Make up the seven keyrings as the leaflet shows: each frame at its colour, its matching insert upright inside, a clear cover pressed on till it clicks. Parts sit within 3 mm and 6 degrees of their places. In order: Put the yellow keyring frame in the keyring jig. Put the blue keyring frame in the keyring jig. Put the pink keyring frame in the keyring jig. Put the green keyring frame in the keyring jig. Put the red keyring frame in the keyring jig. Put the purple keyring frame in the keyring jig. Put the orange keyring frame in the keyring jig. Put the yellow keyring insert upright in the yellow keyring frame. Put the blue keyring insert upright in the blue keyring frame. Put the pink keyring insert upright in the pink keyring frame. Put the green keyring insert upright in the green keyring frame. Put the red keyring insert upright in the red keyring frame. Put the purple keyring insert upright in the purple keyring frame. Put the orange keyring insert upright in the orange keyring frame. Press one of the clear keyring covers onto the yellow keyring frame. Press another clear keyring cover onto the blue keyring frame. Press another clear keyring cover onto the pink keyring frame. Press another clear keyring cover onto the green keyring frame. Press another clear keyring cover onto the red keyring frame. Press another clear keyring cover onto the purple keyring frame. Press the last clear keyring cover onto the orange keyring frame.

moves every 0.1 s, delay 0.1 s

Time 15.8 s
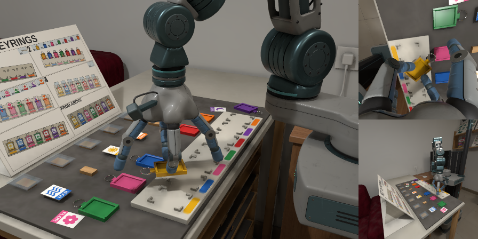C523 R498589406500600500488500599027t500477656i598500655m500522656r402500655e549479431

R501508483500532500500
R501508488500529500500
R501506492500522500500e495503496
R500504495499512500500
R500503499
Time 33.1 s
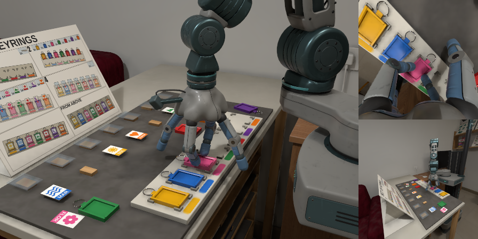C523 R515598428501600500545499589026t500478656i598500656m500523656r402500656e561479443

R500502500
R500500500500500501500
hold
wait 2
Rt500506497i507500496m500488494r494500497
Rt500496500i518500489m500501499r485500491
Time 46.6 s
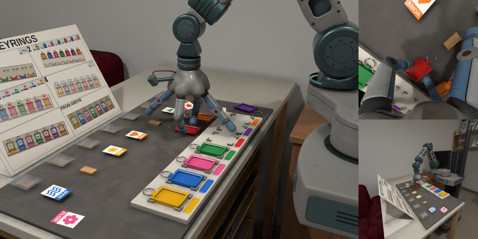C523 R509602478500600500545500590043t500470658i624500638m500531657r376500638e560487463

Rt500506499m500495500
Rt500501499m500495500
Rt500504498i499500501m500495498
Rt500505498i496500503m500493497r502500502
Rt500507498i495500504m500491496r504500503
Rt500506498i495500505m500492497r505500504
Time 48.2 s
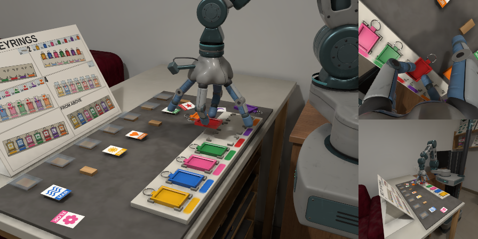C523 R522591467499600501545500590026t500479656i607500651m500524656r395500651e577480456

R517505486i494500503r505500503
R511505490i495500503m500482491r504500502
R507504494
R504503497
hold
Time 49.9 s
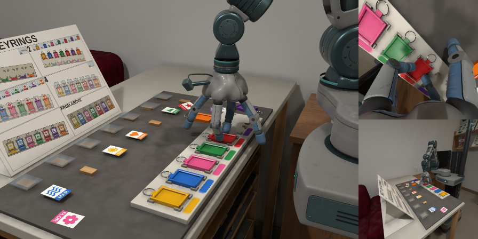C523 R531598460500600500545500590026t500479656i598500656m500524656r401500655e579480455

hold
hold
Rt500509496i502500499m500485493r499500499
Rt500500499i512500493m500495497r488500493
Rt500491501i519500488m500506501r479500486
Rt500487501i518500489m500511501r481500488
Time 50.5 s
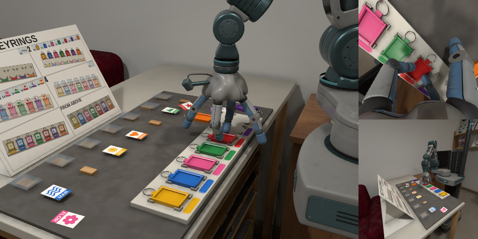C523 R531598460500600500545500590027t500478656i601500654m500524656r399500654e579480455

R500500500t500488502i514500490m500513502r487500491
Rt500494501i510500491m500508501r492500494
Rm500503500r495500495
hold
R500496500
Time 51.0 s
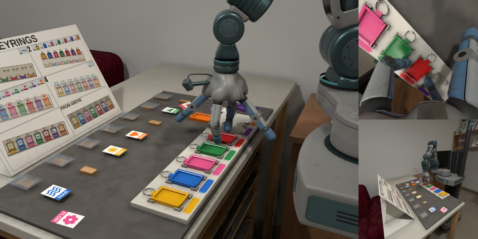C523 R531598460500600500545500590051t500465658i623500639m500535657r377500639e579480455

R500487501
R504480509
R511477524
R517482538500502500500
R521491546500505499500
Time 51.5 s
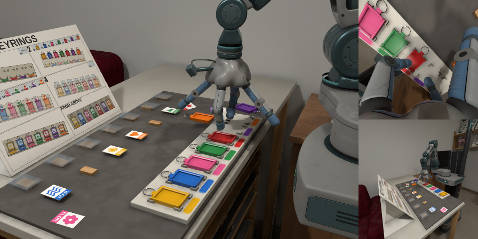C523 R534590467499600500545500589051t500465658i624500638m500535657r376500638e587479455

R522498549500507499500
R522500551500508500500
R523500551500509500500
R523500551500509500500
R522501550501508500500
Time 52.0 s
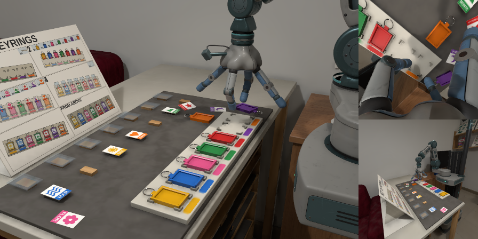C523 R544589491500600499555501583051t500465658i624500638m500535657r376500638e593479460

R522502548501508500500
R519505542501509500500
R514509532501509500500
R510511521501507500500
R506510512501504500500
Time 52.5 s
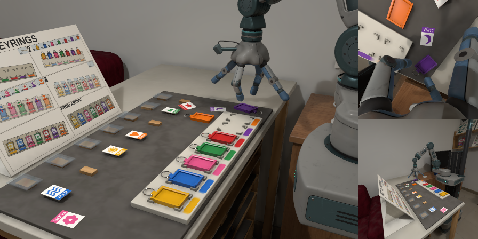C523 R555592515500600499568501573051t500465658i624500638m500535657r376500638e592482470

R503507506
R500503502
hold
hold
hold
hold
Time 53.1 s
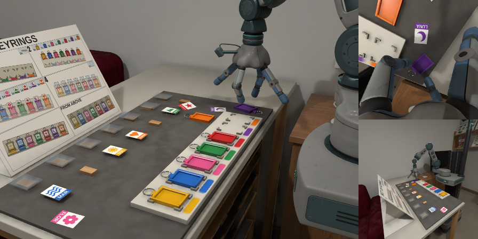C523 R556594517500600500570500571051t500465658i624500638m500535657r376500638e591484473

R499504505e499505505
R498510510500501499500e496508510
R499514508
R499515504
R499513501
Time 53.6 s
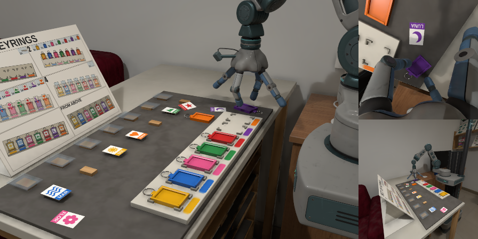C523 R556598520501600500571500571051t500465658i624500638m500535657r376500638e590486476

R500509500
hold
hold
R500500500
hold
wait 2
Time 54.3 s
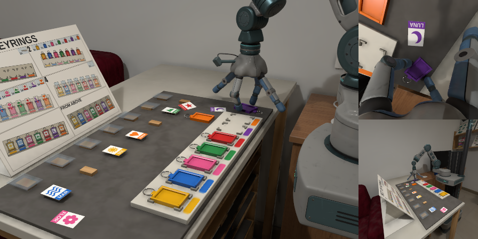C523 R556602520501600500571500571051t500465658i624500638m500535657r376500638e588488478

Rt500505500m500496501
hold
Rt500506500m500496500
Rt500506500m500494500
Rt500506500m500494500
Rt500506500
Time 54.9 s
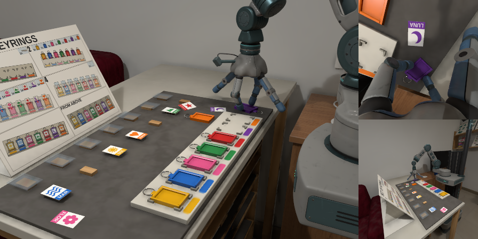C523 R556602520501600500571500571038t500473658i624500638m500530658r376500638e588488478

Rt500503498m500495498
Rt500505497i498500502m500492496r502500502
Rt500507497i496500503m500489496r504500503
Rt500507498i496500504m500490497r504500504
Ri495500504m500493498r505500504
Rt500506498i493500505m500491497r507500505
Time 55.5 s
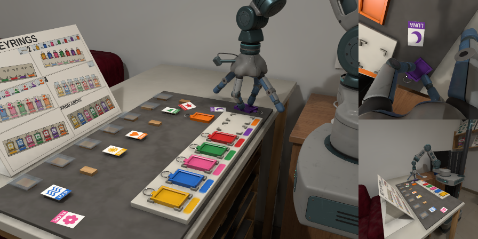C523 R556601520500600500571500571027t500478656i621500640m500524656r379500640e588487478

Ri494500505m500490496r506500505
R500501500t500507497i493500505m500489495r507500505
R500499500t500508497i493500505m500487495r507500505
R500497500t500509496i496500503m500486494r504500503
R500494500i495500503m500485493r505500503
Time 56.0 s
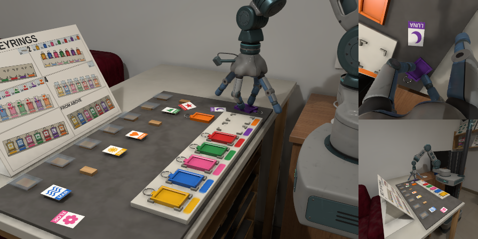C523 R556601520501600500571500571026t500478656i612500648m500524657r388500648e588487478

R500491499t500510495m500484492
R500489499t500511495m500483491
R499487498i495500503m500481491r505500503
R498486497t500512494i494500503m500481490r506500503
R497485494500498500500
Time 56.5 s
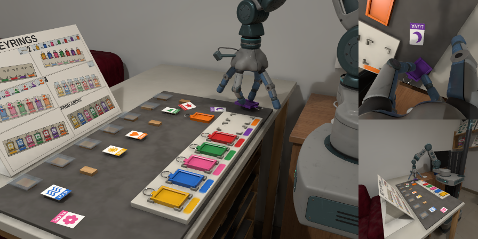C523 R556596520500600500571500571026t500479656i606500651m500524657r394500651e590486476

R496486490500496500500i495500502r505500502
R495489486500491500500i496500502r504500502
R494492484499484500500
R493496483499476500500
R493498482500471500500
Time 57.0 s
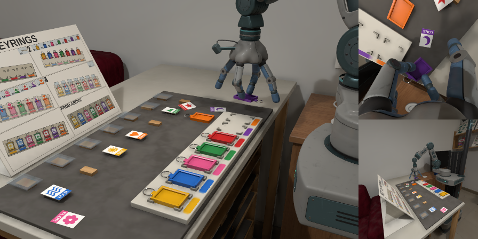C523 R554590514500600500560500580026t500479656i599500655m500524657r401500655e592483470

R493499482500468500500
R493500482500467500500
R493500482499466500500
R493500482499466500500
R493500482500467500500
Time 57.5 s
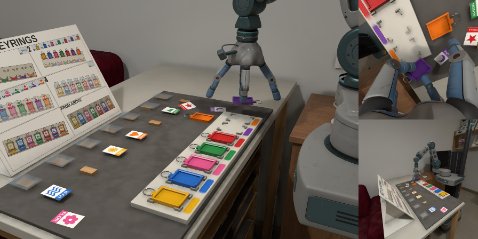C523 R550589505500600500506500600026t500479656i598500656m500524657r402500656e593481466

R493500482500467500500
R493500482500467500500
R493500482499467500500
R493500482499467500500
R493500482500467500500
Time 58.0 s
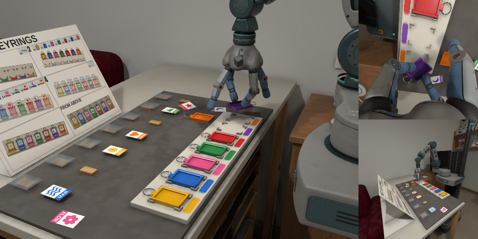C523 R546589495500600500447500585026t500479656i598500656m500524657r402500656e593480462

R493500483500467500500
R494500484500466500500
R495501485500466500500
R495501486500467500500
R495501488500467500500
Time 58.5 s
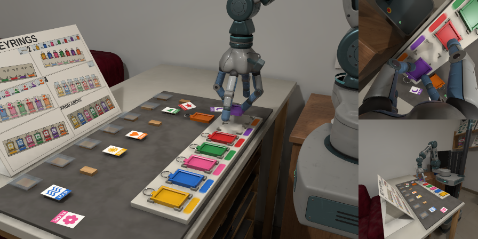C523 R543590486500600500407500537026t500479656i598500656m500524657r402500656e593480459

R495502490500467500500
R496502491500467500500
R497502491499466500500
R497502492500466500500e500503499
R498503494500467500500
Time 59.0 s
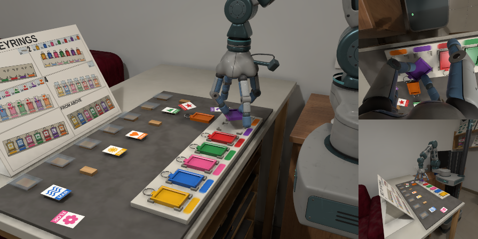C523 R540591480500600500403500476026t500479656i598500656m500524657r402500656e592479458

R498503494500467500500
R498503495500467500500
R498503496500468500500
R499502497500471500500
R499502497500478500500
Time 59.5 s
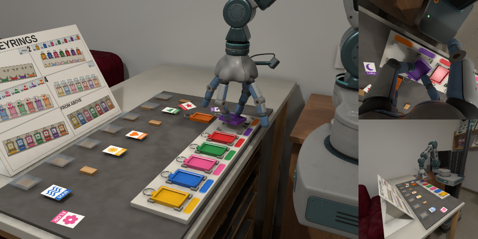C523 R539592478500600500434500425026t500479656i598500656m500524657r402500656e591480458

R499502498500486500500
R500502498500492500500
R500501499
hold
hold
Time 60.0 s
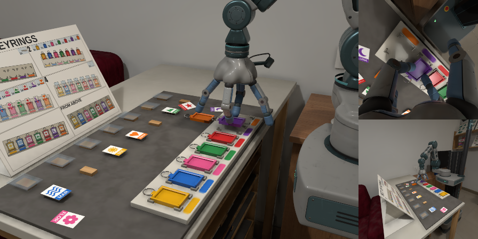C523 R539593476500600500455500411026t500479656i598500656m500524657r402500656e590480458

hold
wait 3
R500507500
R500513501500499500500
R500513501
R500509500
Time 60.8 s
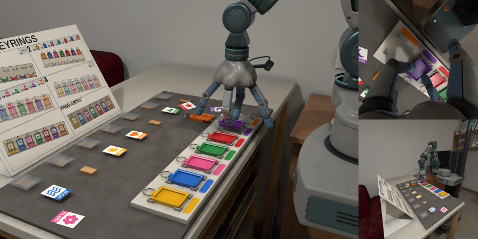C523 R539596477500600500455500411026t500479656i598500656m500524657r402500656e588481459

hold
R500502500
R500501500
hold
hold
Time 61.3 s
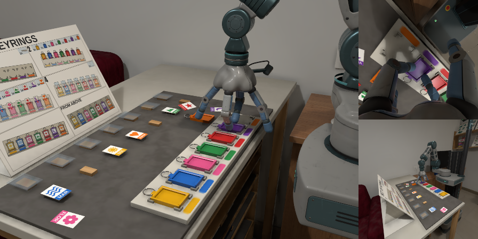C523 R539598477500600500456500410026t500479656i598500656m500524657r402500656e586481459

Rt500510495i502500499m500483492r498500499
Rt500501498i512500493m500494496r488500493
Rt500491501i519500488m500506500r481500488
Rt500487501i522500485m500511501r478500485
Rt500486502i516500488m500513502r484500488
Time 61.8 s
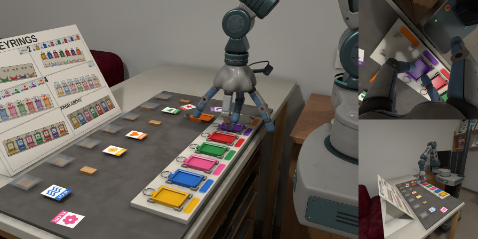C523 R539598477500600500456500410027t500478656i604500652m500523656r396500652e586482459

Rt500493501i510500492m500508501r491500493
Rt500498500r496500496
Rt500501500r498500498
R500495500
R499487501
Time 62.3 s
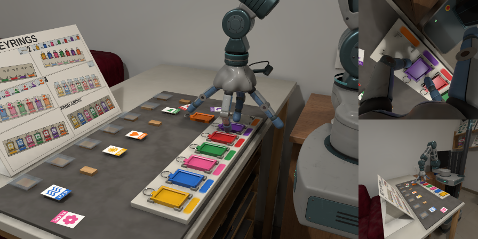C523 R539598477500600500456500410051t500465657i624500638m500535657r377500638e586481459

R492482510
R480482524
R471487535
R467495540
R470502537e473514520
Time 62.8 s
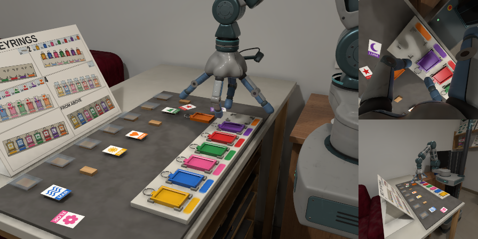C523 R532591485500600500456500410051t500465658i624500638m500535657r376500638e584482462

R476506530
R484507521501501501500
R490507513
R495506506
hold
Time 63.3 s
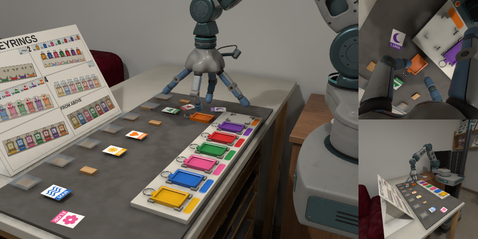C523 R521593500500600500455500411051t500465658i624500638m500535657r376500638e573488470

hold
R500500500
hold
hold
R500506500
R500512500
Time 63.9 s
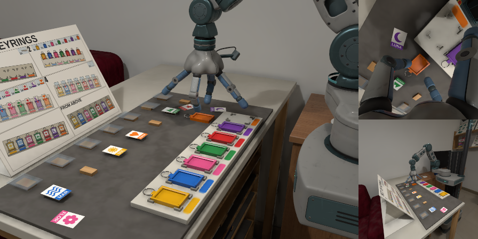C523 R520594500499600500455500411051t500465658i624500638m500535657r376500638e572488470

R500515500500500499500
R500514500
R500511500
R500508500
hold
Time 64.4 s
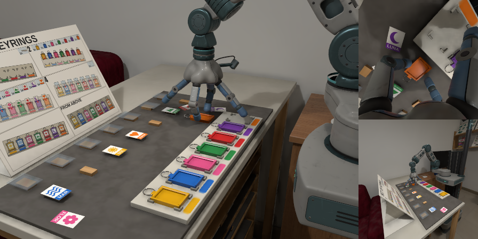C523 R520601500500600500455500411051t500465658i624500638m500535657r376500638e569491472

hold
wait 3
Rt500505500m500496500
hold
Rt500505500m500496500
Rt500505500m500496500
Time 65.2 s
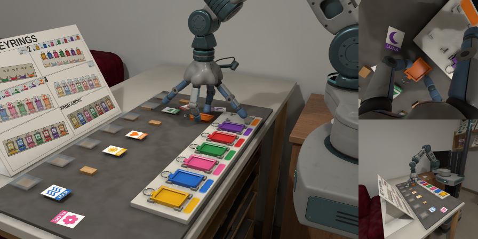C523 R520602500500600500455500411045t500469658i624500638m500533657r376500638e568491472

Rt500505500m500496500
Rt500505500m500496500
Rt500501500m500496500
Rt500503498i499500501m500496498r500500501
Rt500505497i496500504m500493497r503500503
Rt500506498i495500505m500492497r505500504
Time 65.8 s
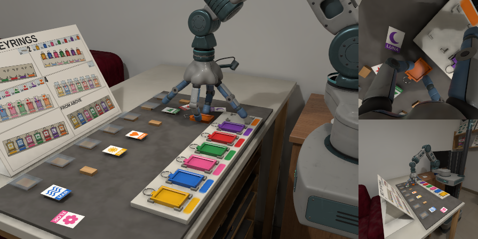C523 R520601500500600500455500411036t500474658i624500638m500528658r376500638e568491472

Rt500505499i495500504m500493498r506500505
Rt500504499i496500503m500494498r507500505
Rt500505498i496500503m500493497r506500505
Ri493500505m500491497r506500505
Rt500506497i493500505m500490496r506500504
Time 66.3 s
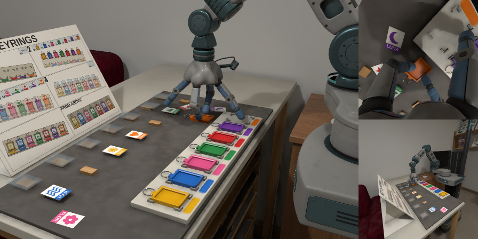C523 R520601500500600500455500411027t500478656i618500643m500524656r384500645e569491472

R500497500t500507497i493500505m500489495r507500504
R500489500t500508496i493500505m500488494r505500503
R507480499t500509496i493500505m500487494r506500504
R518473495i494500503m500486493r505500503
R531476491t500510495i497500502m500484492r506500504
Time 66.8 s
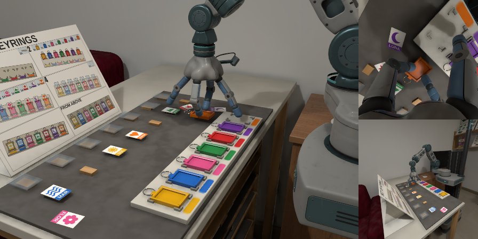C523 R521597500500600500455500411026t500478656i608500651m500524656r392500650e571489471

R540486488t500511495i498500501m500483492r506500503
R541497488i495500502r505500503
R536502490i497500502r504500502
R528504492i496500502r503500501
R521505494i496500502
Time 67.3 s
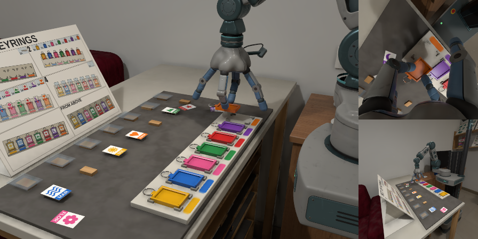C523 R540591495500600501455500411026t500479656i601500654m500524656r400500655e588482464

R514505496i498500501
R509505498
R505503499i498500500
hold
hold
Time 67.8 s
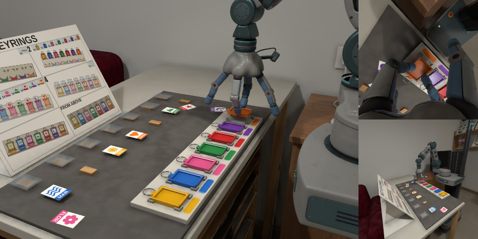C523 R547593493500600500455500411026t500479656i599500656m500524656r402500655e592481462

hold
hold
hold
R500506500500499500500
R500512501
R499513501
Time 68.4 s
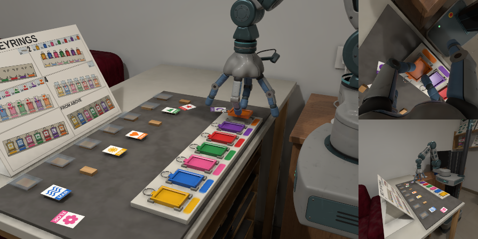C523 R547594493500600500455500411026t500479656i597500656m500524656r402500655e592481463

R499509500
R500505499
R500502500
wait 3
R500500500
R500499500
hold
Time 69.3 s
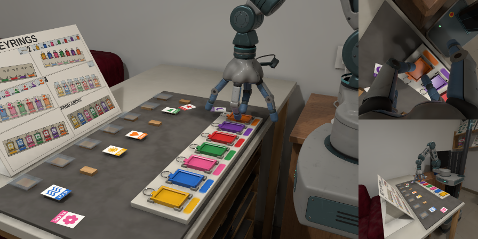C523 R547598493500600500456500410026t500479656i597500656m500524656r402500655e590482464

R501499499
R501501499
R500502500
R500502500
hold
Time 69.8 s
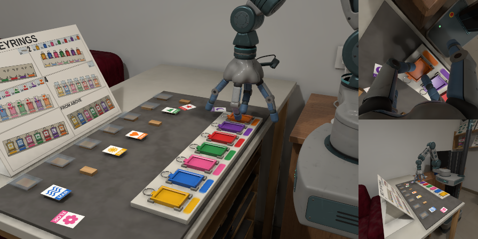C523 R547598493500600500456500410026t500479656i597500656m500524656r402500655e590482464

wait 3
Rt500509496i503500499m500485493r498500499
Rt500503499i510500495m500493497r489500494
Rt500495501i519500489m500502500r480500488
Rt500493501i521500486m500505501r481500488
Rt500492502i518500487m500506502r487500490
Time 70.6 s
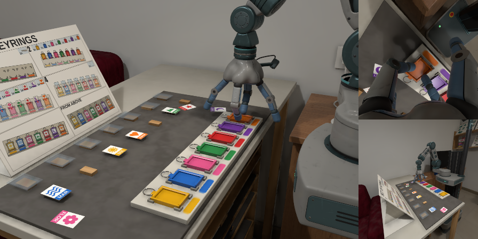C523 R547598493500600500456500410027t500478656i605500651m500524656r393500651e590482464

Rt500494501i511500491r490500492
R500496500t500498500m500503501
R499487500
R492479496t500501500
R479475488m500499500
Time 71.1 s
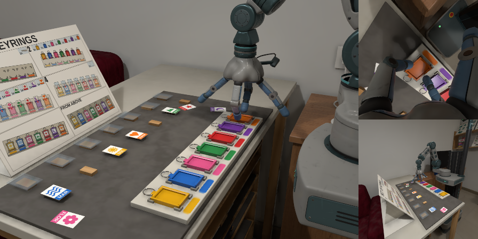C523 R547596493500600500456500410040t500470657i623500638m500529658r376500638e591482463

R466479481500502500500m500499500
R457489476500506500500i500500501
R452497474500513501500e472506499
R451500473500521501500
R453500472501526502500
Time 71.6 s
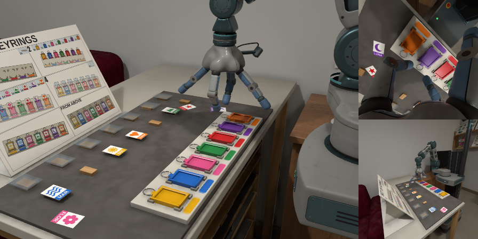C523 R529588483500600501447500415039t500471657i624500638m500529658r376500638e584481460

R452501472501528502500
R451501472501529502500i500500499
R452500473502530501500
R452500473502529501500
R452500472502529502500
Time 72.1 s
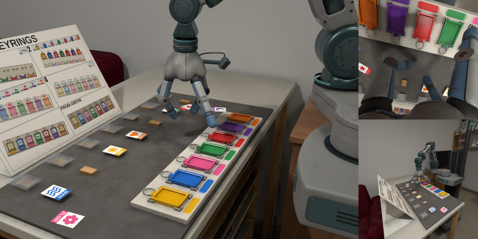C523 R504588468499600504412501453039t500471657i624500638m500529658r376500638e565485457

R451500473502529502500
R452500473502529501500e458516485
R452502473502529500500e458519484
R455504474502529500500
R461509478502528501500
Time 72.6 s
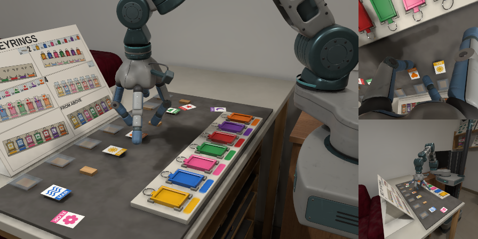C523 R480588455501600507400501500039t500471657i624500638m500529658r376500638e542492449

R471514484502526501500
R482514490502520500500
R490511495501511500500
R496507498500504501500
R499503499
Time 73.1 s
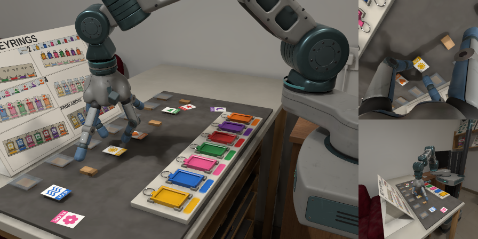C523 R464594446506599510410501544039t500471657i624500638m500529658r376500638e526500443

hold
hold
hold
hold
R500507500
